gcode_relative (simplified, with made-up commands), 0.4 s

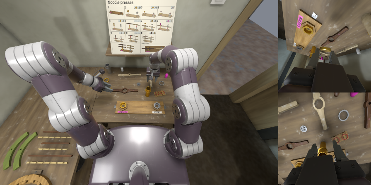R 524 -101 149, 8 -1 -100, -7 -100 0, 54. L 419 216 176, 24 -50 -83, 90 43 1, 37. Base. Head 0 57. Camera 13 2 745, 54 0 -84, 0 -100 0

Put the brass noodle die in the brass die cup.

T1 G91 G1 X0.1 Y-0.5 Z-0.1
T2 G91 G1 X-56.0 Y-58.7 Z-38.1 A-11.3 B-4.9 C-12.4 S26.6
